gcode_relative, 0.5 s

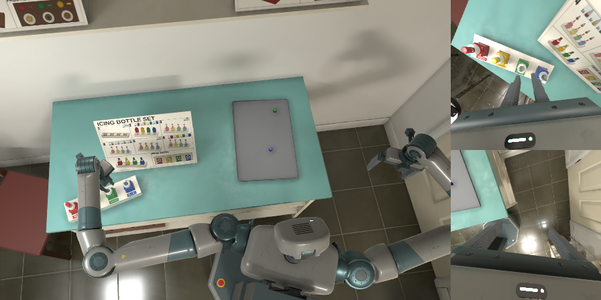R 480 -319 320, 0 0 -100, 0 -100 0, 128. L 149 777 175, -1 1 -100, 93 -36 -1, 30. Base. Camera -121 212 1659, 36 8 -93, 27 -96 2

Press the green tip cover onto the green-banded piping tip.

T2 G91 G1 X84.5 Y-112.5 Z-16.1 A-0.1 B0.1 C-3.3 S29.5
